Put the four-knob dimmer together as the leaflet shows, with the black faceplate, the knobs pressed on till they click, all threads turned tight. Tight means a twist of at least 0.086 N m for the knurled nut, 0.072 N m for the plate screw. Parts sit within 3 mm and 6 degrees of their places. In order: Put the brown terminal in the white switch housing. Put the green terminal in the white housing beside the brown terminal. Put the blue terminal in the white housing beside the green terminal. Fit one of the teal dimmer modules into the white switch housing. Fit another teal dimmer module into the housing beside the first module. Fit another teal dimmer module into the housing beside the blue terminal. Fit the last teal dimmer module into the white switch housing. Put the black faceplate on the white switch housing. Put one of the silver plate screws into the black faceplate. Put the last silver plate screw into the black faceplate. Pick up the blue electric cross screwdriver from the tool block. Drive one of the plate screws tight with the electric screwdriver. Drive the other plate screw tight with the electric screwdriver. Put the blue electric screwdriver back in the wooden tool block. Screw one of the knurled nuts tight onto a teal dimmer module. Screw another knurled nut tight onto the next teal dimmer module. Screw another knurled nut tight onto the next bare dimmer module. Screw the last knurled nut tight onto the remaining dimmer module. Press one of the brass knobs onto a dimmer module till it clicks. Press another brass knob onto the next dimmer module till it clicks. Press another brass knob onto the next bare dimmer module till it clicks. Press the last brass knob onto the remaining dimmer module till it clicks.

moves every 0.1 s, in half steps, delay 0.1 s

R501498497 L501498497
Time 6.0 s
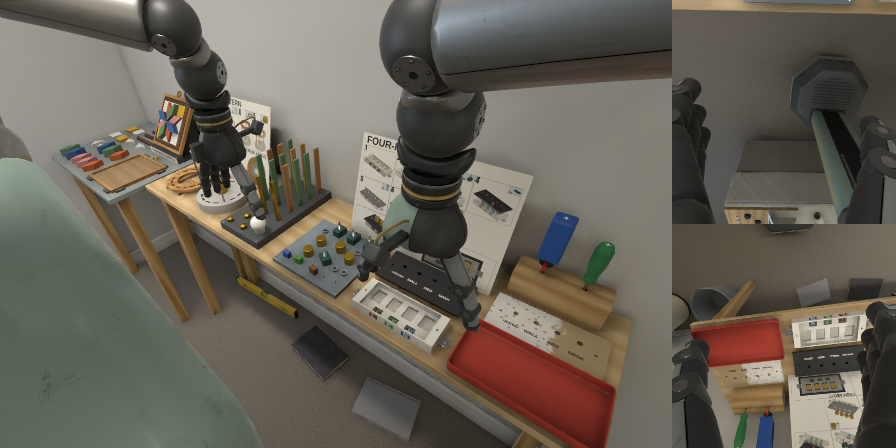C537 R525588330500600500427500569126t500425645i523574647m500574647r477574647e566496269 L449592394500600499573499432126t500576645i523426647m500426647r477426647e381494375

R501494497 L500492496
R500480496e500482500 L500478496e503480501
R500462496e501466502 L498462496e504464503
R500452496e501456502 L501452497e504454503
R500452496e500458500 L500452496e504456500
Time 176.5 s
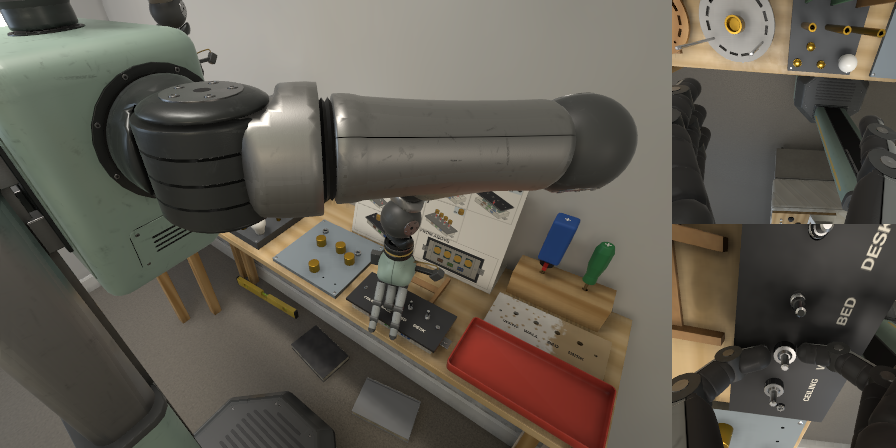C537 R528658383500600499469499405020t500481629i523602629m500518631r477600631e562541333 L407577480500600499577499436126t500576645i523426647m500426647r477426647e342481451

R498498496500406500500
R500500496500414500500
R500498500500446500500
hold
hold
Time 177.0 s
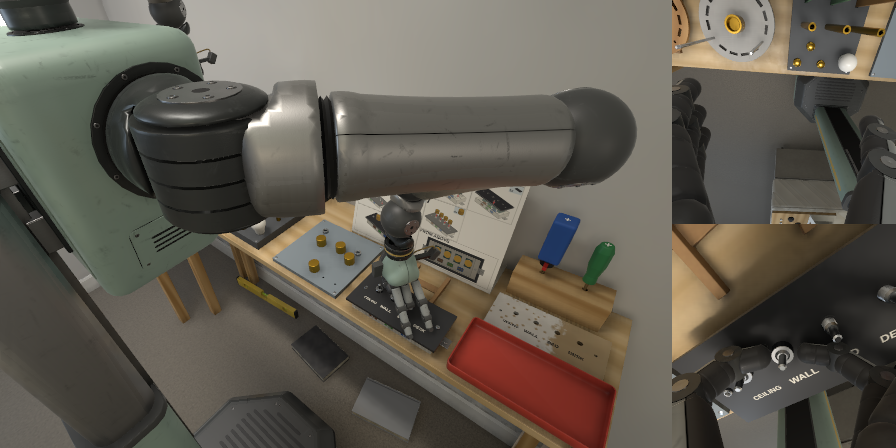C537 R528658383500600499537499407020t500481629i523602629m500518631r477600631e562540334 L407577480500600499577499436126t500576645i523426647m500426647r477426647e342481451

hold
Rt500502500m500498500r500503498
Rt500505500m500495500
Rm500495500
Rt500502500m500495500
Rt500501498i500500501m500496497
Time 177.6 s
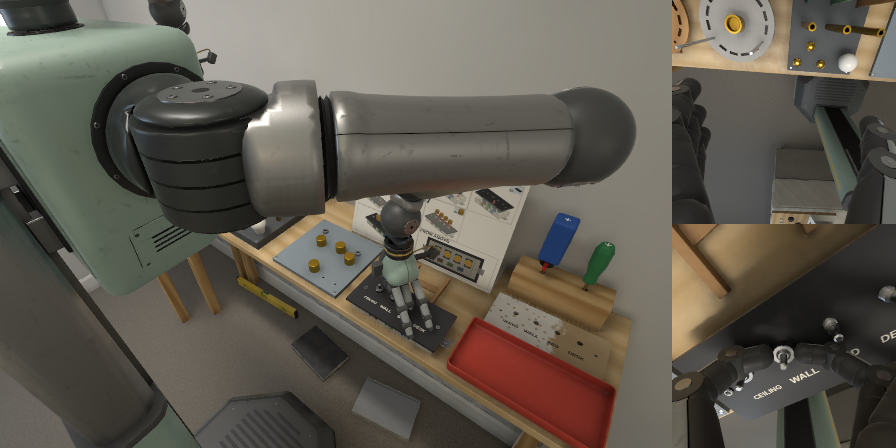C537 R528658383500600499536499407014t500483630i523602629m500515631r477602629e562540334 L407577480500600499577499436126t500576645i523426647m500426647r477426647e342481451

Rt500507495i500497503m500487492r500495504
Rt500512492i500494505m500480487r500494505
Rt500513492i500494505m500480487r500494505
R499500498502506499500t500514492i500494505m500479487r500494505
R499500498502546499500i500494505r500494505
R499500498500588500500i500494505r500494505
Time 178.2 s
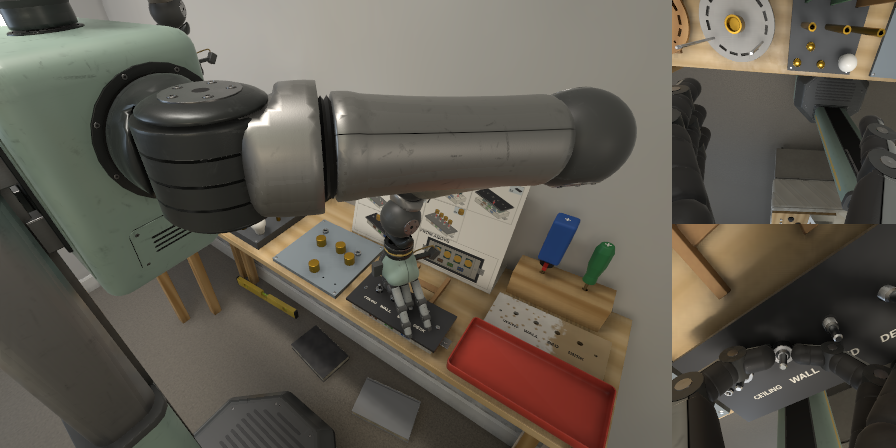C537 R528658383501600499535499406012t500484629i523597633m500513630r477597634e562540334 L407577480500600499577499436126t500576645i523426647m500426647r477426647e342481451

R499500498501606502500i500493505m500478486r500493505e499516489
R499500498503608501500
R500500500502612499500
R500500500502604499500i500495503r500497502e497514495
R500500500500564500500i500494503
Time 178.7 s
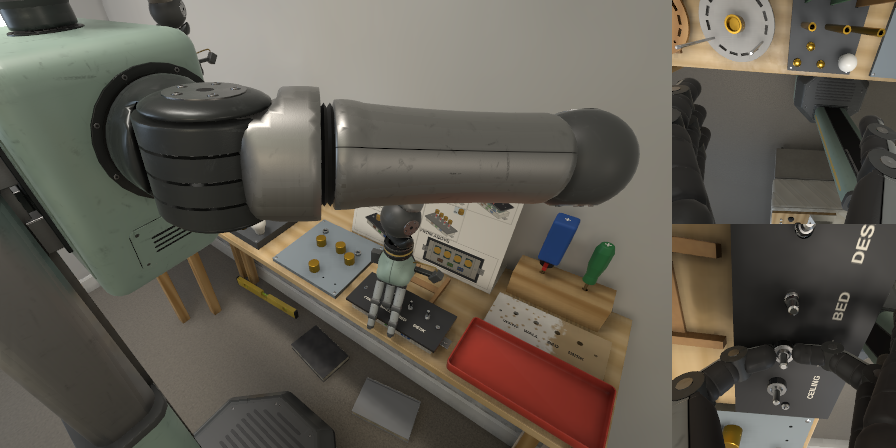C537 R528658383500600499454500411011t500485629i523590639m500514630r477589640e562544330 L407577480500600499577499436126t500576645i523426647m500426647r477426647e342482451

R502500499500524500500
Ri500495503
Ri500494503
Rt500510494i500496502m500482490
Rt500503498i500500499m500493497
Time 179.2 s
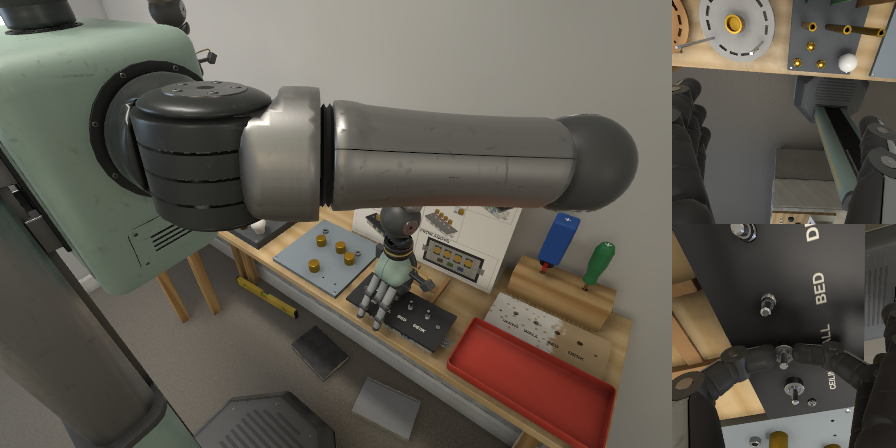C537 R528658383500600499424500436012t500485629i523583643m500514631r477587642e562545330 L407577480500600499577499436126t500576645i523426647m500426647r477426647e342481451

R501498502t500499500i500504498m500500501
Rm500501500
R500500500t500498500
Rm500501499
Rt500496500m500502499
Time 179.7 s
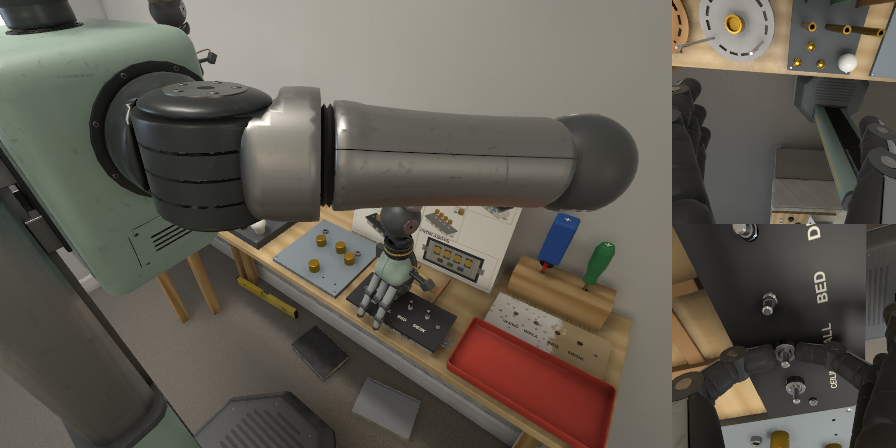C537 R528658383500600499423500436015t500484629i523585642m500516631r477587642e562545330 L407577480500600499577499436126t500576645i523426647m500426647r477426647e342481451

Rt500495500i500506496m500504499r500505496
Ri500512492m500504499r500508494
Ri500513491m500503500r500509494
R499496498i500511492m500501500r500511491
R497476499i500508494r500509493
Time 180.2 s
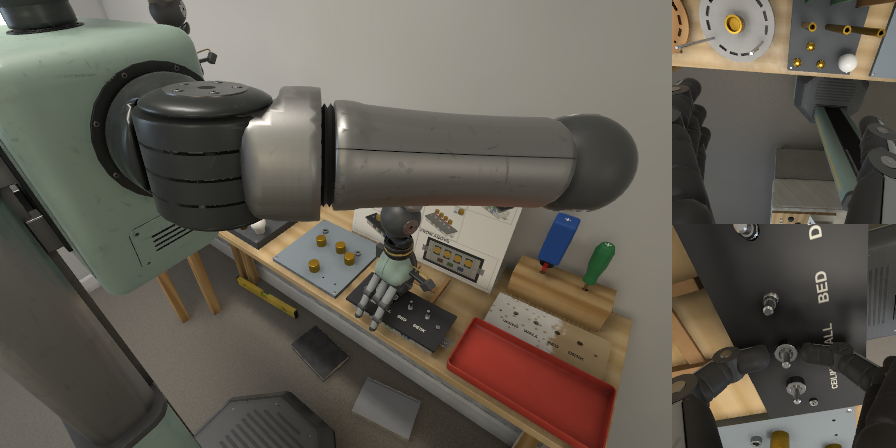C537 R528658383500600499423500436023t500479628i523596635m500520630r477594636e562545330 L407577480500600499577499436126t500576645i523426647m500426647r477426647e342481451

R494458507i500505496
R478464537r500504497
R458482570498500501500i500501499
R448492588
R446496592498500501500e469504603
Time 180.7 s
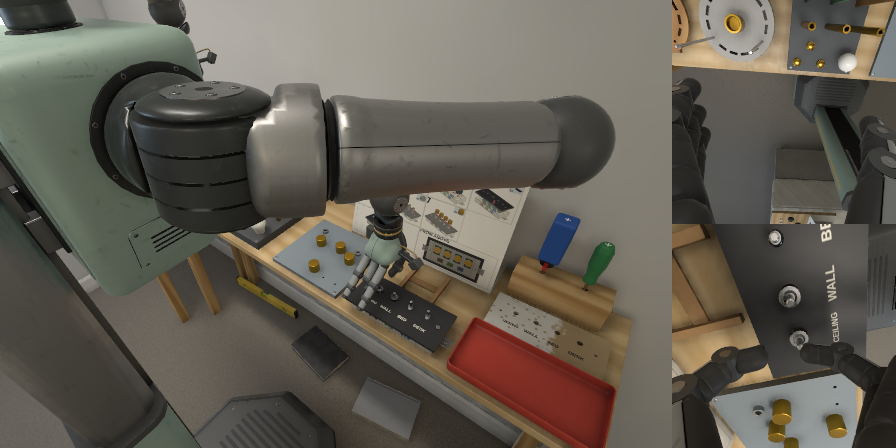C537 R524651391500600499423499436024t500479628i523601631m500520630r477602629e560543338 L407577479500600499577499436126t500576645i523426647m500426647r477426647e342481451

R442498589499500503500
R443498586
R445498585501500502500
R446498587
R448498586498500501500
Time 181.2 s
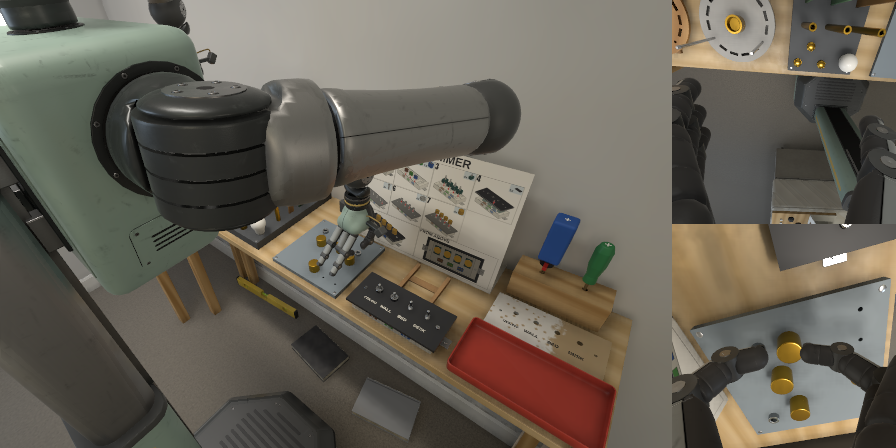C537 R506651419498600498423497436024t500479629i523601631m500520630r477602629e549545365 L407577480500600499577499436126t500576645i523426647m500426647r477426647e342481451

R448498588
R448498588501500502500
R450500587501500502500e424502569
R449506585e411504570
R453514579
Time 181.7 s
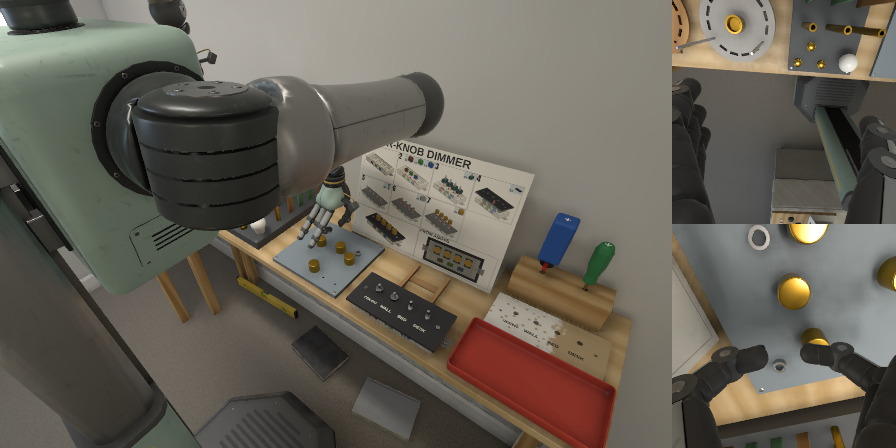C537 R492651444496600496423495436024t500479629i523601631m500520630r477602629e531547386 L407577480500600499577499436126t500576645i523426647m500426647r477426647e342481451

R468526555501500502500
R486532526
R497520508
hold
R501498497502500499500
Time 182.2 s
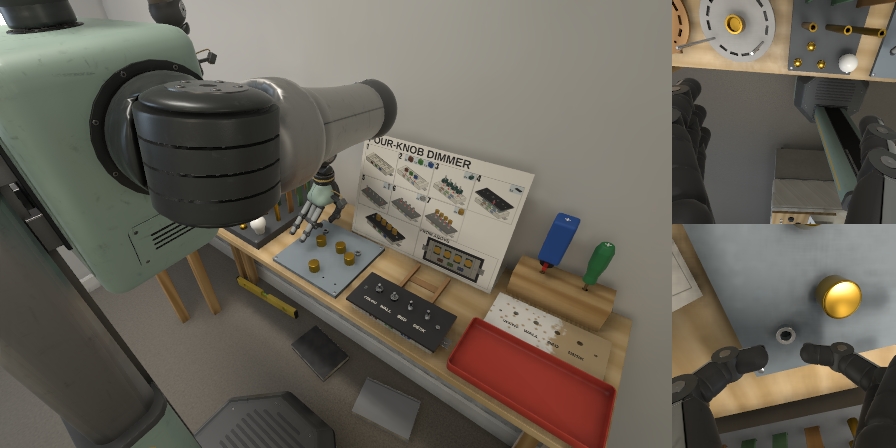C537 R485657454495600496423494436024t500479629i523601631m500520630r477602629e514552395 L407577480500600499577499436126t500576645i523426647m500426647r477426647e342481451

hold
R498500496
R497512495
R497524493
R497528493
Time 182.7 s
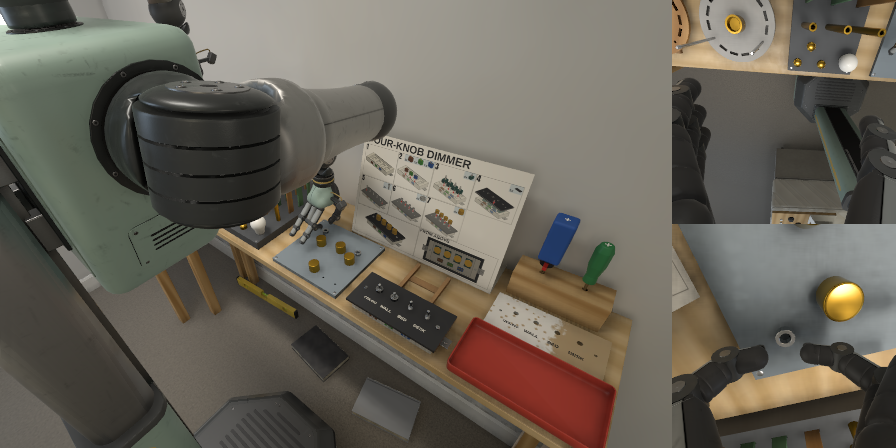C537 R485658454496600496423494436024t500479629i523601631m500520630r477602629e514552395 L407577480500600499577499436126t500576645i523426647m500426647r477426647e342481451

R500526496
R499516498
hold
R498498496
hold
Rt500500501
